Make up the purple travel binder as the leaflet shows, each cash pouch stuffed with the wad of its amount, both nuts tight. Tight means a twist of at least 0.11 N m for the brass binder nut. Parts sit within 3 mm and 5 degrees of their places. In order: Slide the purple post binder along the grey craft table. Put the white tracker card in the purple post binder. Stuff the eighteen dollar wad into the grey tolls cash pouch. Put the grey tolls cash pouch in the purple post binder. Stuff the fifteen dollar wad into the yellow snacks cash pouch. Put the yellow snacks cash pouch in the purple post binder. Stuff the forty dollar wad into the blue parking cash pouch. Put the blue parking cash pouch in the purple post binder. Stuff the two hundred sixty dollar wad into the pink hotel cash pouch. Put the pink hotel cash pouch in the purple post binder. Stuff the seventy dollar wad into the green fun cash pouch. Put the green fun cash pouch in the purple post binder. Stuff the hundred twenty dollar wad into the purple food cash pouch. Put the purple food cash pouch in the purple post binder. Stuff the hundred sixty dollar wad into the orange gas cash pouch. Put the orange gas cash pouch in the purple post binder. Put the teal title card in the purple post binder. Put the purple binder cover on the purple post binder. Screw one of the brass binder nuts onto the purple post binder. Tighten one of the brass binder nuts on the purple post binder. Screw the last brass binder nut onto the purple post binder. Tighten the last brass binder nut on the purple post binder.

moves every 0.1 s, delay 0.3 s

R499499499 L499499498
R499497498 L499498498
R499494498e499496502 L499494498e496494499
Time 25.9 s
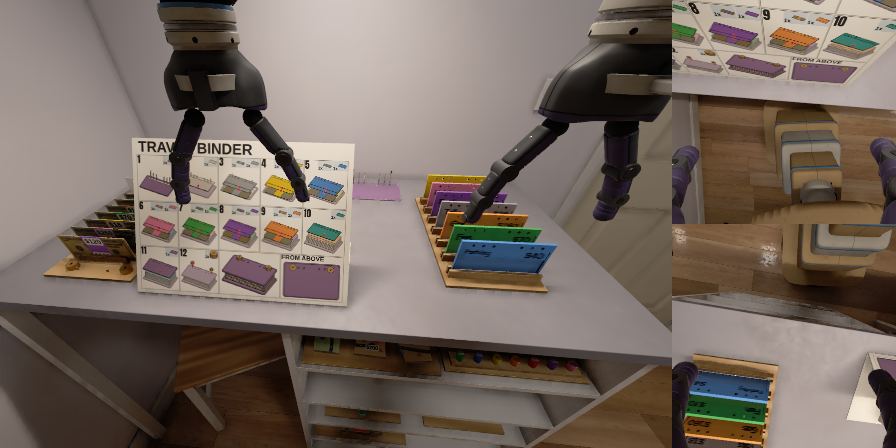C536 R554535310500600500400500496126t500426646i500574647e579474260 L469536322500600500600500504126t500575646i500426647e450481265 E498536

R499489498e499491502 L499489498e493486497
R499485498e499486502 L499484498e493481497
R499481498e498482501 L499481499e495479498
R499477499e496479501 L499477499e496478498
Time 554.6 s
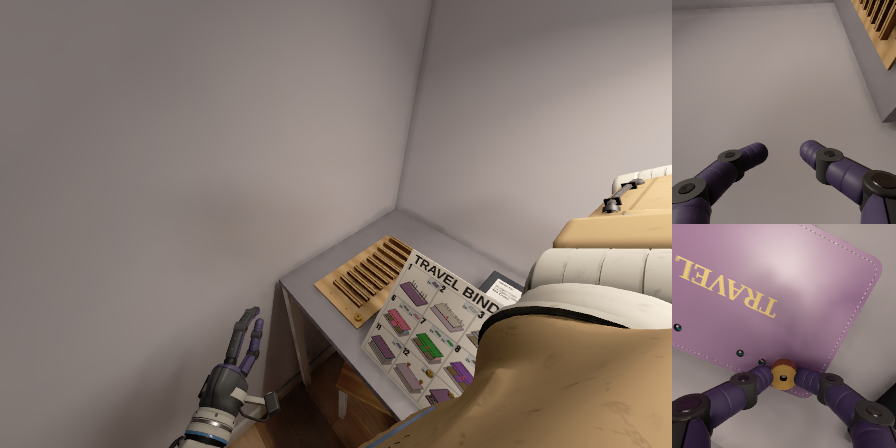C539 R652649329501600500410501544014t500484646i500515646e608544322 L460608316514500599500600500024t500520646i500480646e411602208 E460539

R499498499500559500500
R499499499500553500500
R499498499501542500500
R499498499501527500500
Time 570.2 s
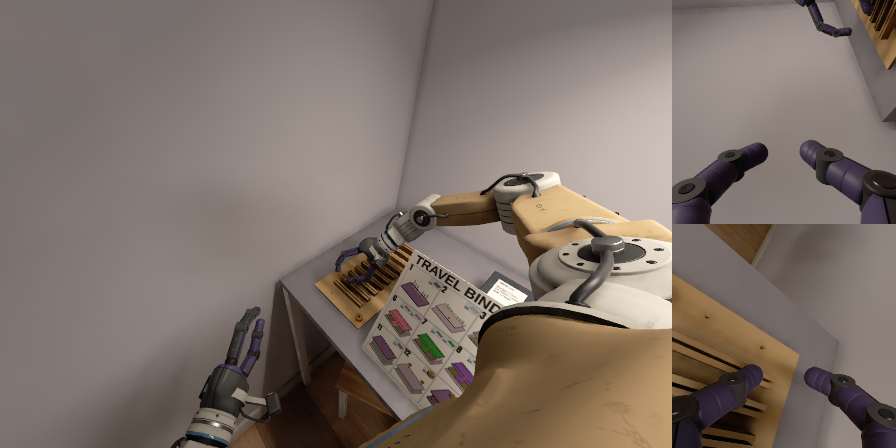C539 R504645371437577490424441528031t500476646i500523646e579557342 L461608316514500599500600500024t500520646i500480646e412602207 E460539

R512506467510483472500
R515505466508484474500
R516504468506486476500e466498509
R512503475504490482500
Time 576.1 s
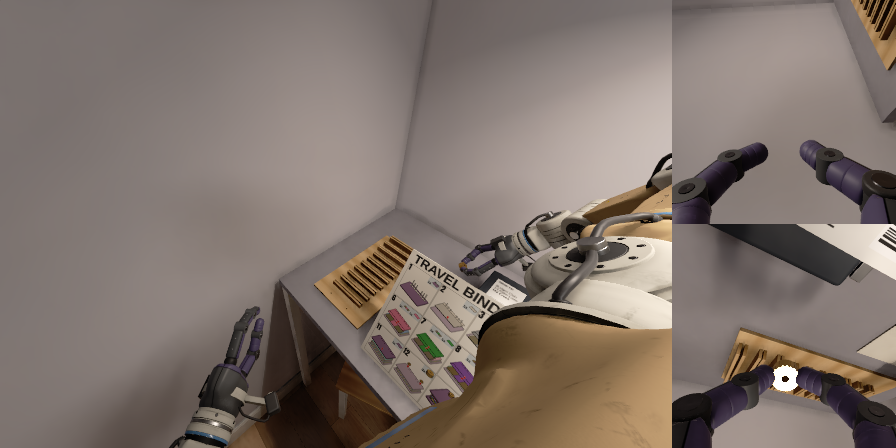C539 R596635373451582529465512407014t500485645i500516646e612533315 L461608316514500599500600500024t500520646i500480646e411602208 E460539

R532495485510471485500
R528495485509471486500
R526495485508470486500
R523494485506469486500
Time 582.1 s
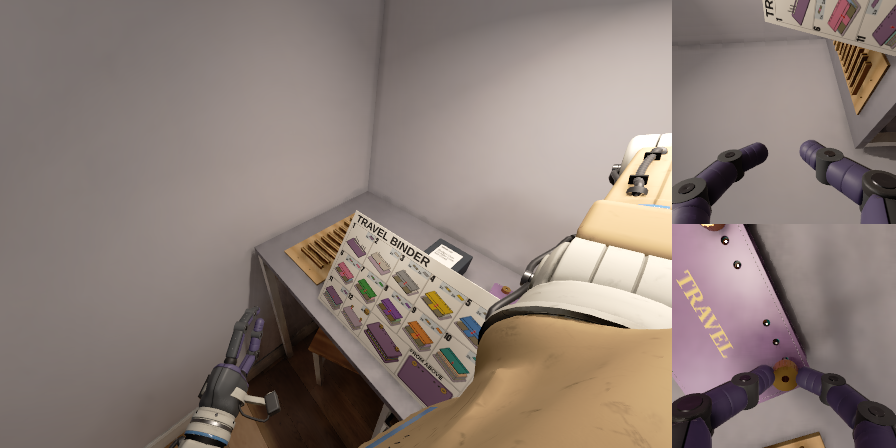C539 R645646343500600500595500533014t500485645i500516646e605535325 L461608316514500599500600500024t500520646i500480646e411602208 E460539

R500503499
R500503499501502500500
R499502499500513500500
R500500498500527500500
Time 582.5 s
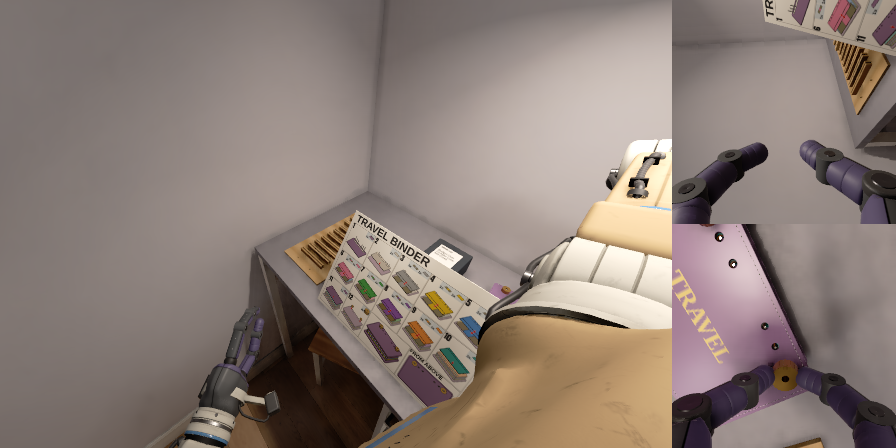C539 R645648343500600500594500533014t500485645i500516646e606537325 L461608316514500599500600500024t500520646i500480646e411602208 E460539

R500499499500542500500
R500499499501553500500
R500500499501558500500
R500499498500560500500
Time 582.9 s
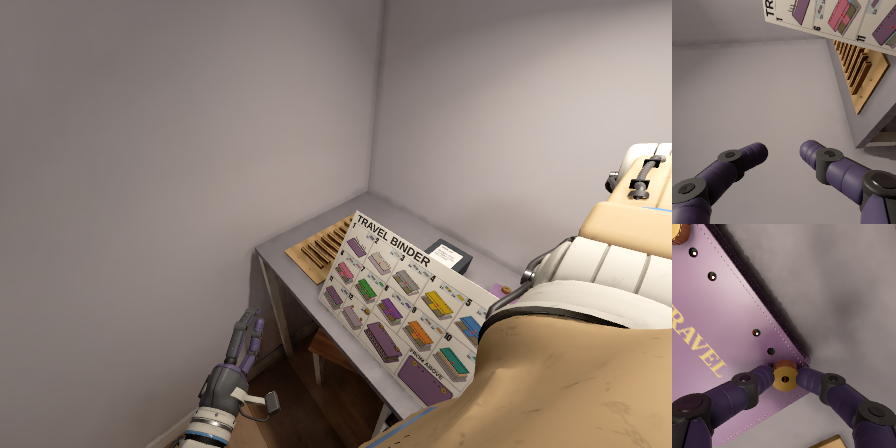C539 R645649343500600500600500498014t500485645i500516646e606538324 L461608316514500599500600500024t500520646i500480646e411602208 E460539

R500499498500560500500
R501500498500559500500
R501499498500560500500
R500499498500559500500
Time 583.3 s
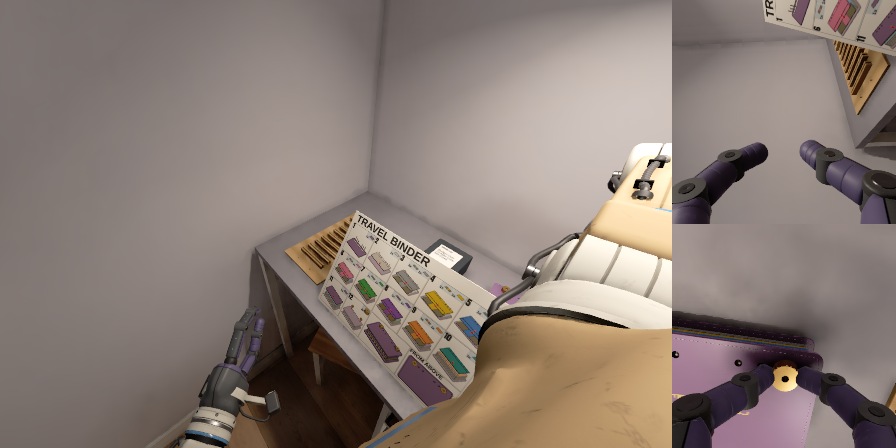C539 R645649343500600500565500424014t500485645i500516646e607538324 L461608316514500599500600500024t500520646i500480646e411602208 E460539

R500500498500559499500
R500500497500559499500
R500499497501560500500
R500499497501559500500
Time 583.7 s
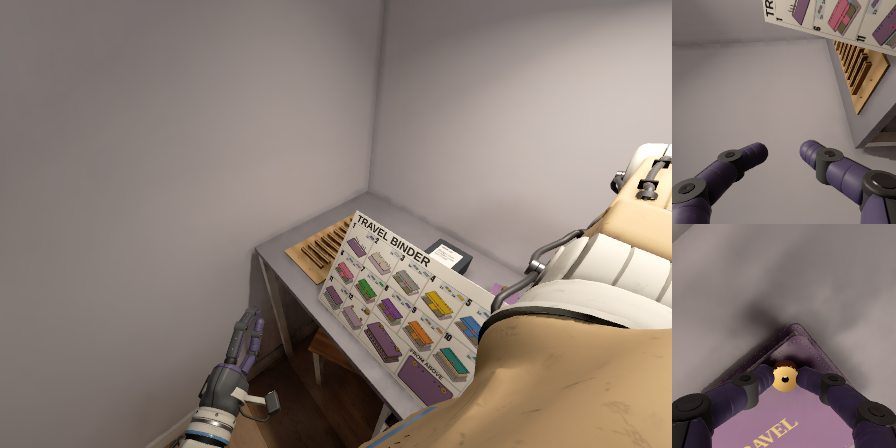C539 R645649343500600500485500401014t500485645i500516646e607538323 L461608316514500599500600500024t500520646i500480646e411602208 E460539

R500500497500559500500
R500500497500560500500
R499500497500559500500
R499499497500560500500e504501496
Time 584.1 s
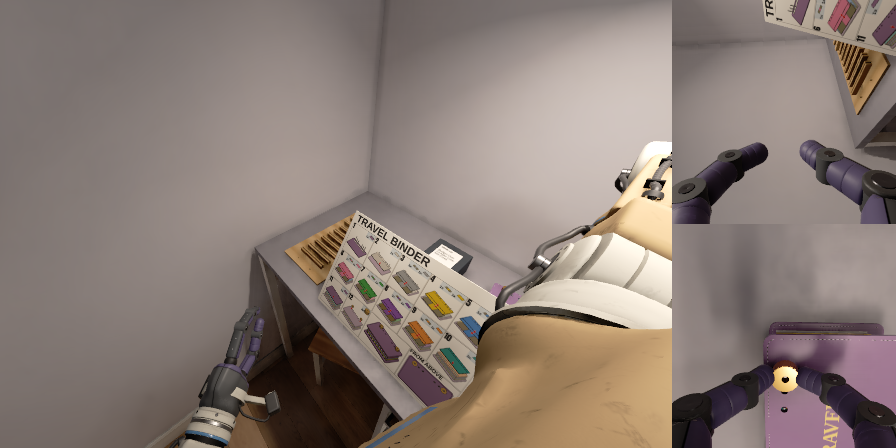C539 R645649343500600500416500446014t500485645i500516646e608537322 L461608316514500599500600500024t500520646i500480646e411602208 E460539

R499499497500560500500
R499500498500560500500
R499500498500560500500
R499499498500559500500
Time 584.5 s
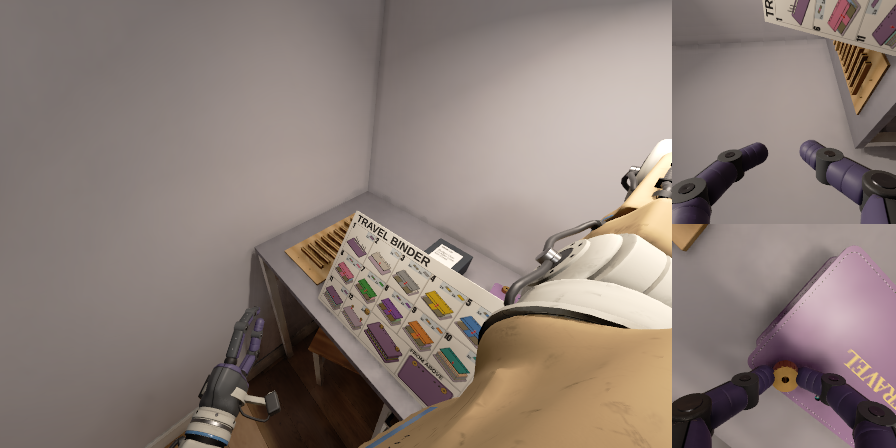C539 R645649343500600500404500528014t500485645i500516646e609536321 L461608316514500599500600500024t500520646i500480646e411602208 E460539

R499499498500559500500
R499500498501558500500
R499500498501560500500
R499499498500558500500
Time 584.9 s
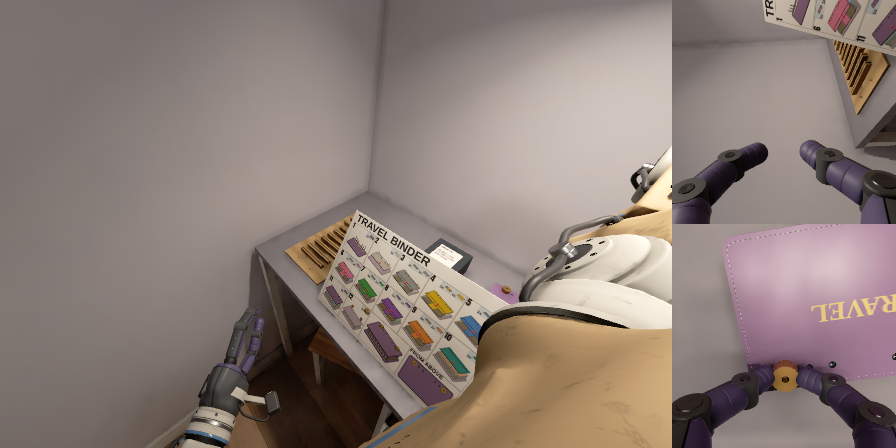C539 R645649343500600500458500591014t500485645i500516646e610536319 L461608316514500599500600500024t500520646i500480646e411602208 E460539

R499499499500547500500
R499500499500535500500
R499499498500519500500
hold
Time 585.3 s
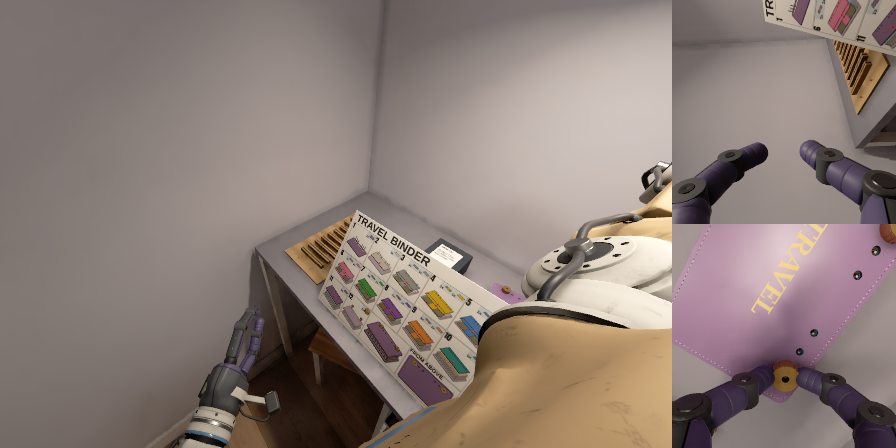C539 R645649343500600500536500593014t500485645i500516646e611536317 L461608316514500599500600500024t500520646i500480646e411602208 E460539

hold
Rt500509497i500486495
R500499499500498500500t500503499i500495499
R500499499500487500500t500499500i500501500
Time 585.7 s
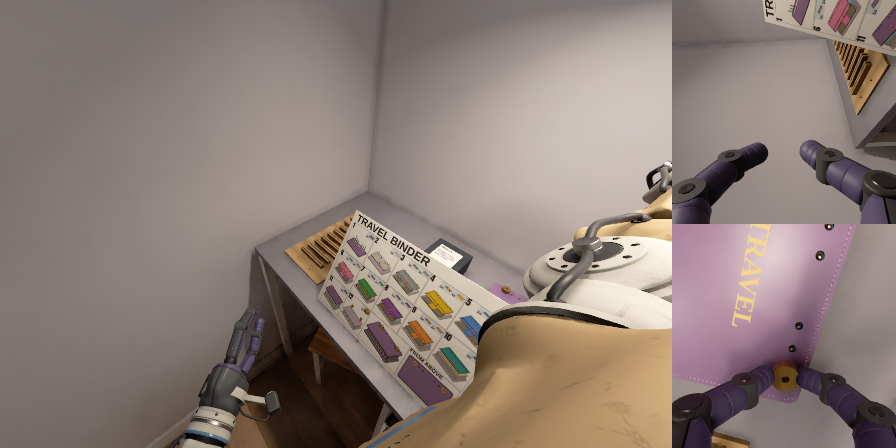C539 R645649343500600500551500586014t500485645i500516646e612536317 L461608316514500599500600500024t500520646i500480646e411602208 E460539

R500499499500473500500t500497500i500503500
R500499499500457500500i500503500
R500498499500446500500
R499498498500442500500i500500499
R499498498500441501500i500499500
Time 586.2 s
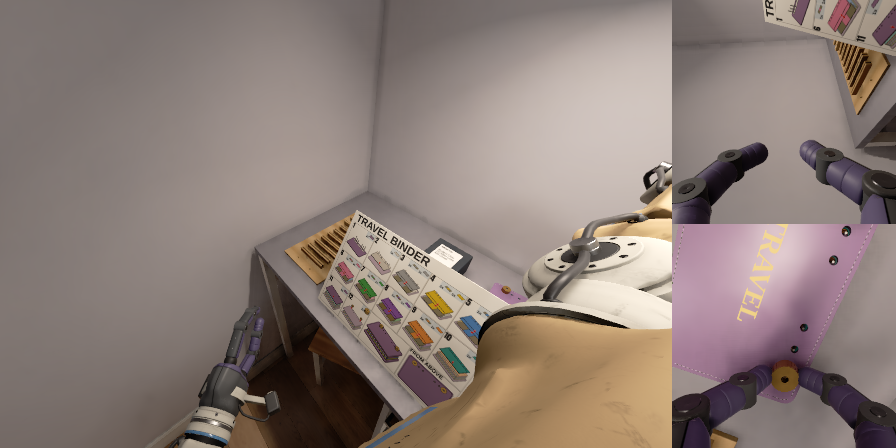C539 R645649343500600500528500596019t500483646i500518646e611537318 L461608316514500599500600500024t500520646i500480646e411602208 E460539

R499498499500441501500t500499500
R499497499500442500500t500498500i500501501
R499498498501440500500
R499498498501440500500
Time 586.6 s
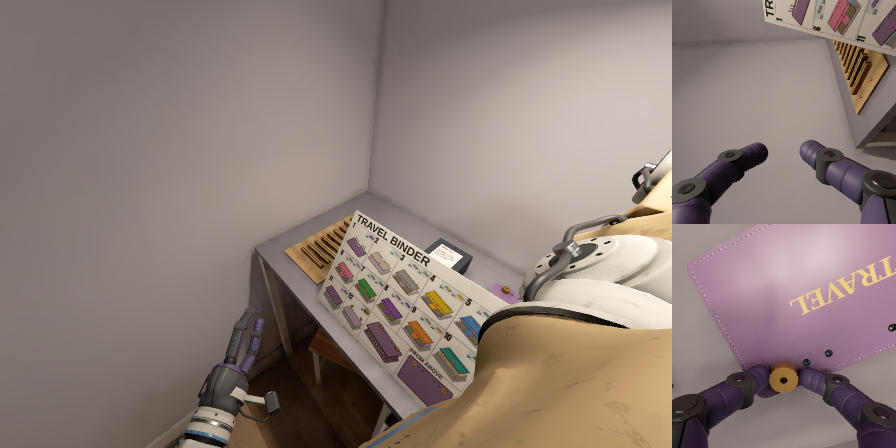C539 R645649343500600500447500585020t500482646i500519646e609537320 L461608316514500599500600500024t500520646i500480646e411602208 E460539

R499498498500441500500t500499500i500501500
R499498499500440500500
R500498499500441500500
R500498498500440500500
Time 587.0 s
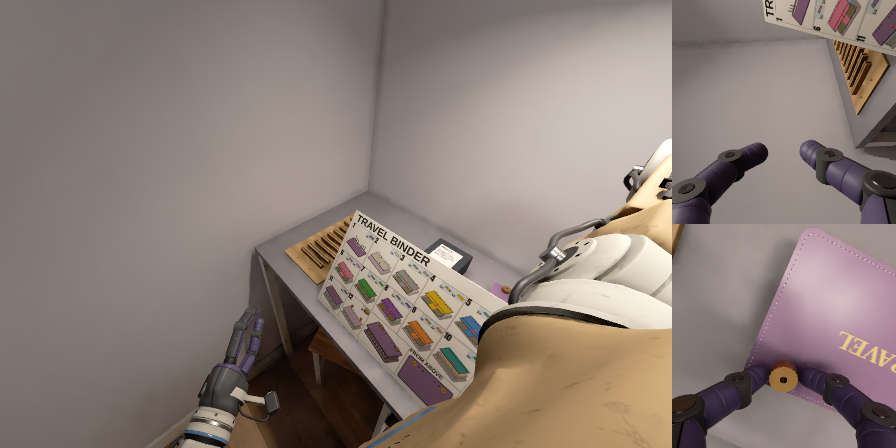C539 R645649343500600500401500515023t500480646i500519646e608537321 L461608316514500599500600500024t500520646i500480646e411602208 E460539

R499498498500441500500
R499499498500442500500
R500499498501441500500
R500498499501440500500
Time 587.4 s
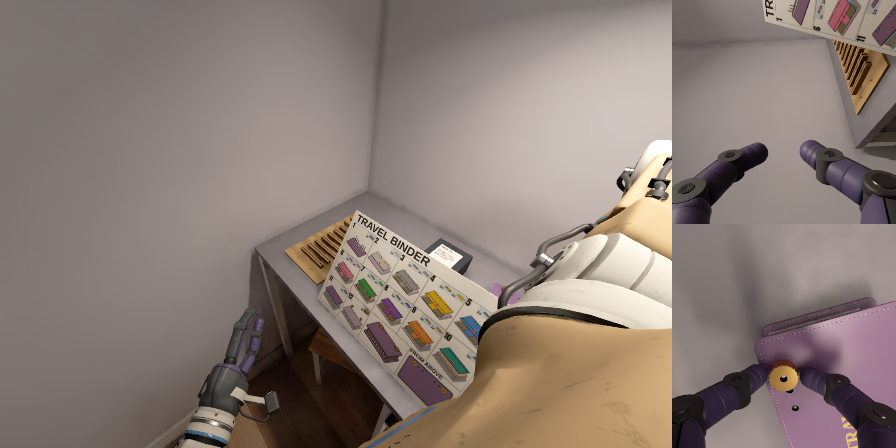C539 R645649343500600500424500435024t500479646i500520646e607537323 L461608316514500599500600500024t500520646i500480646e411602208 E460539

R500498498500442500500
R499498498500441500500
R499498498500441500500
R500498499500440500500
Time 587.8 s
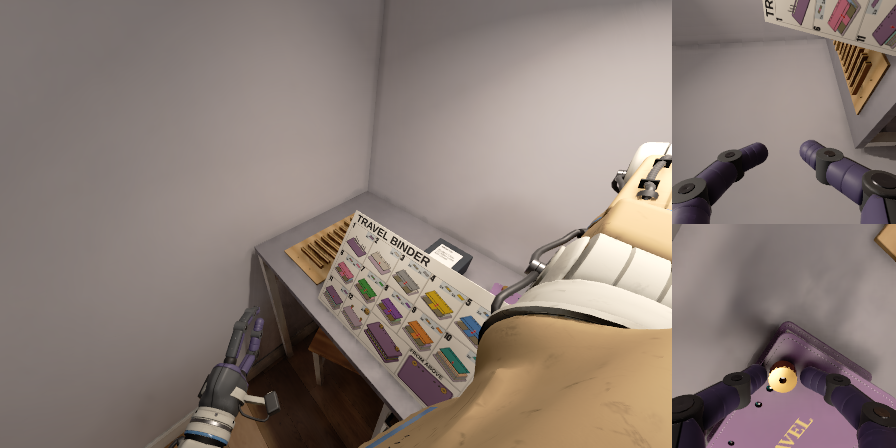C539 R645649343500600500499500400024t500479646i500520646e607538323 L461608316514500599500600500024t500520646i500480646e411602208 E460539

R500498499500441500500
R500499498500440500500
R500498499500440500500
R500498499500444500500
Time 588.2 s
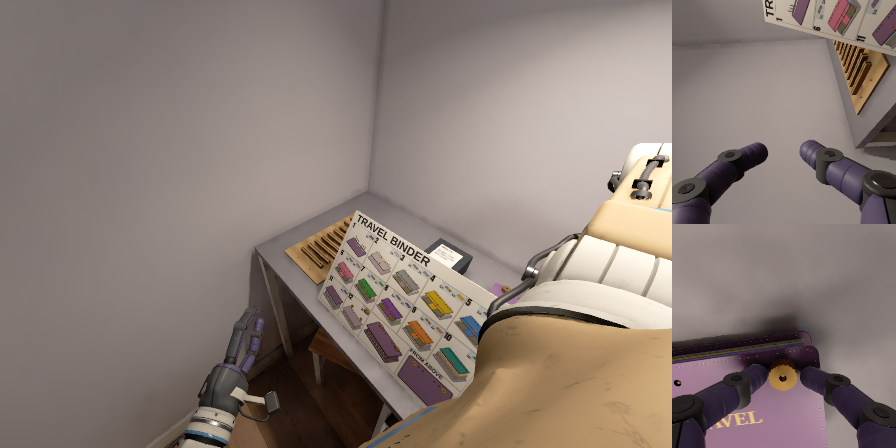C539 R645649343500600500574500433024t500479646i500520646e606538324 L461608316514500599500600500024t500520646i500480646e411602208 E460539

R499498499500453500500
R499499499500466500500
R500498499501481500500
hold
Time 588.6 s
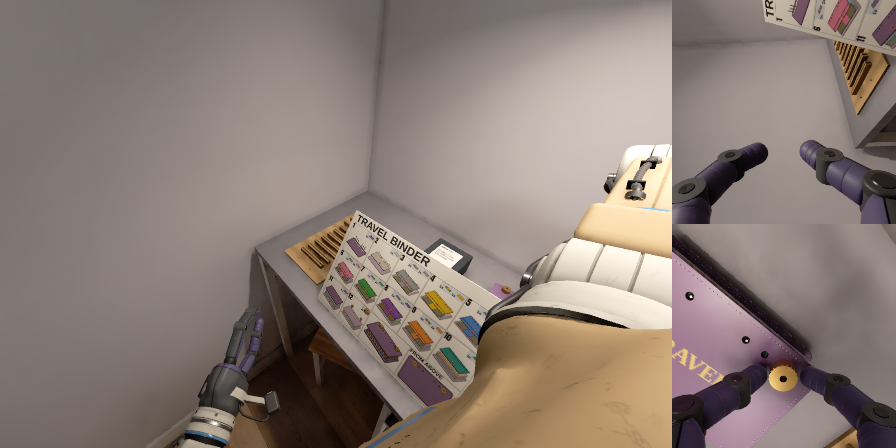C539 R645649343500600500600500510024t500479646i500520646e606538325 L461608316514500599500600500024t500520646i500480646e411602208 E460539

hold
hold
Rt500504500i500496500
hold
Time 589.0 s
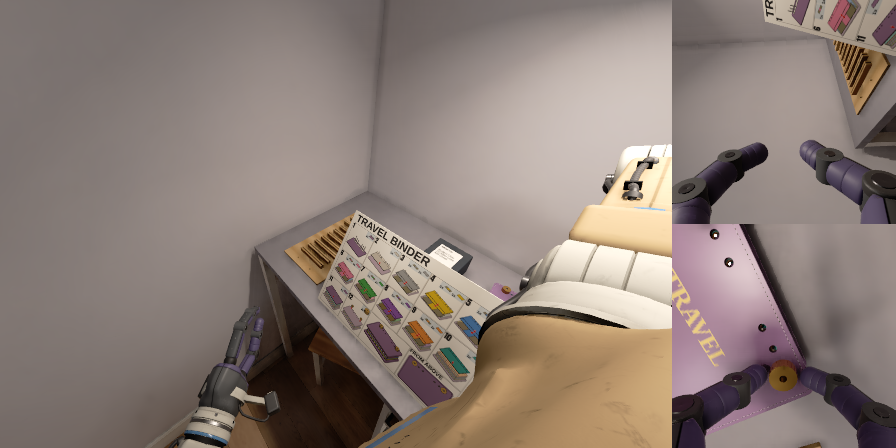C539 R645649343500600500594500533024t500479646i500520646e606539325 L461608316514500599500600500024t500520646i500480646e411602208 E460539

Rt500504500i500496500
Rt500499500i500496500
Rt500499500i500496500
Rt500503499i500497499
Rt500509497i500490496
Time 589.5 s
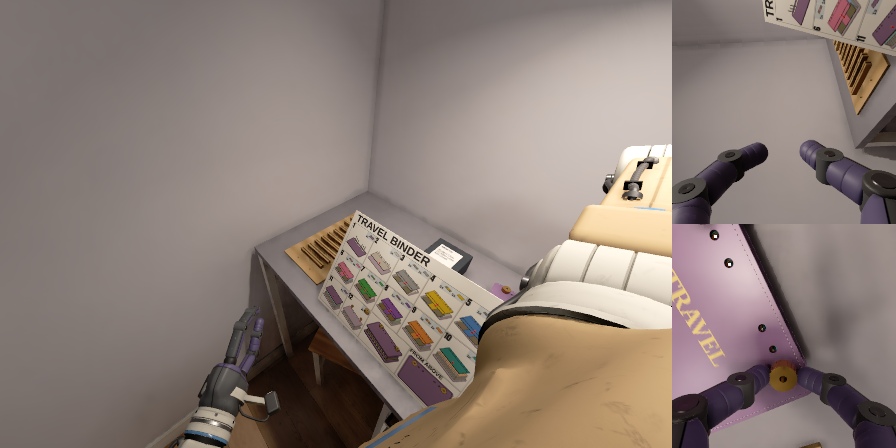C539 R645649343500600500594500533018t500481646i500516647e606539325 L461608316514500599500600500024t500520646i500480646e411602208 E460539

Rt500513495i500483492
R499498498500507500500t500513495i500482492
R499498498500519500500i500482492
R499498498500535500500
R500498498500548500500
R500498498500556500500
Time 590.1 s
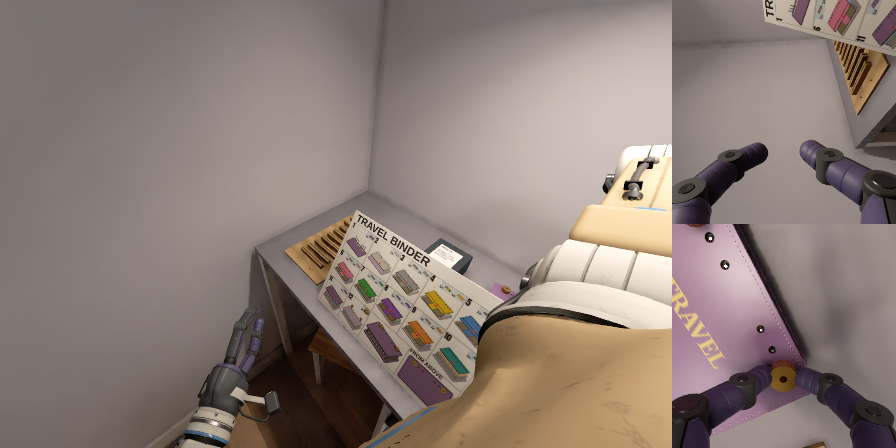C539 R645649343500600500598500521014t500484645i500515646e605538325 L461608316514500599500600500024t500520646i500480646e411602208 E460539

R499498498500559500500
R499498498500560500500
R499498498500559500500
R499498498500559500500
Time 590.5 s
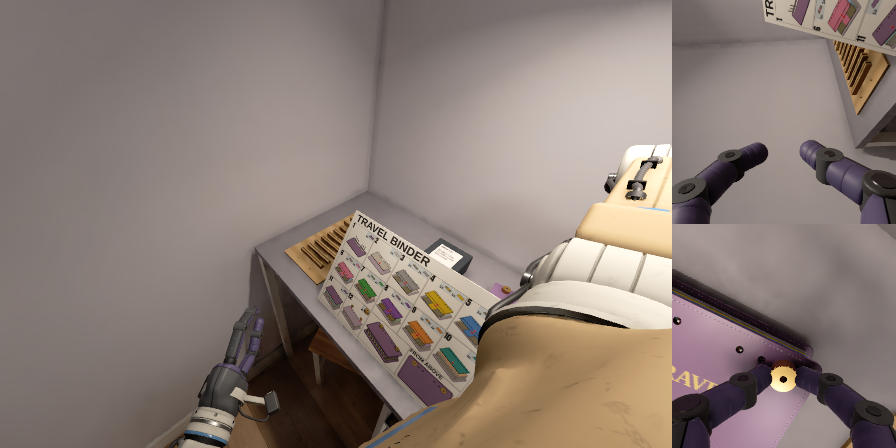C539 R645649343500600500585500448014t500484645i500515646e606538324 L461608316514500599500600500024t500520646i500480646e411602208 E460539

R499498498500559500500e504500496 Le501499502
R500498498500559500500
R499498498500560500500
R499498498499559499500
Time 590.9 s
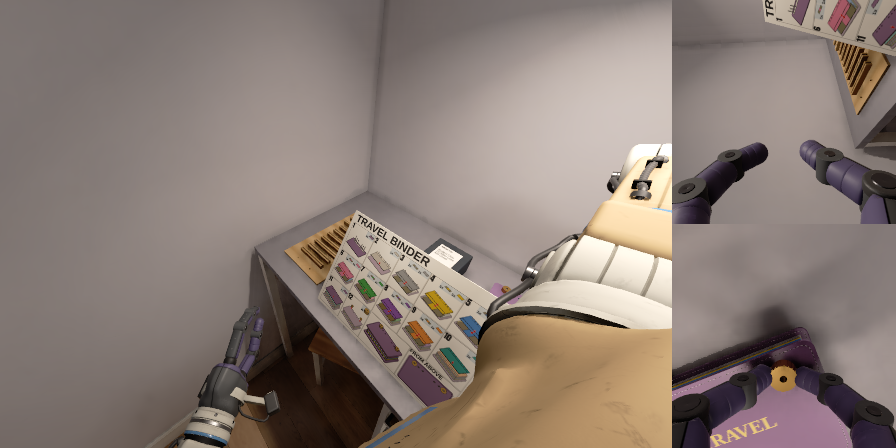C539 R645649343500600500518500402014t500484645i500514646e607538323 L461608316514500599500600500024t500520646i500480646e411602208 E460539

R499498499499560499500
R500498499500560500500
R500498499501560500500
R500498498500559500500
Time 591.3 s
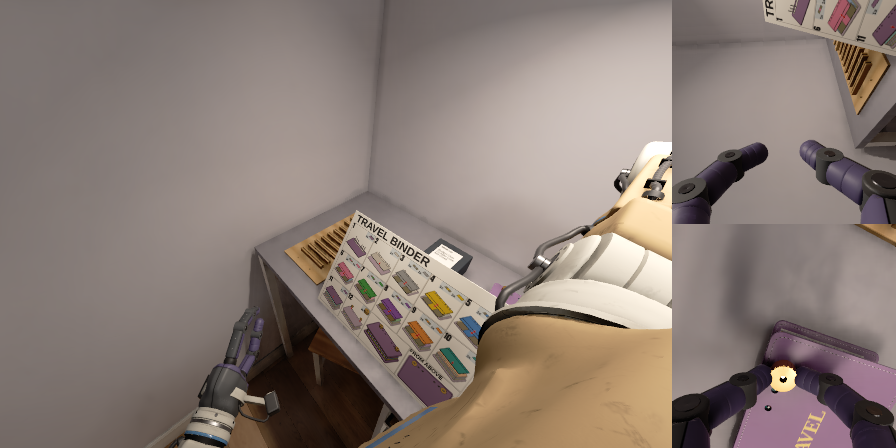C539 R645649343500600499437499423014t500484645i500514646e607537322 L461608316514500599500600500024t500520646i500480646e411602208 E460539

R500498499500558500500
R500498499500559500500
R499498499500559500500
R499498499500558500500
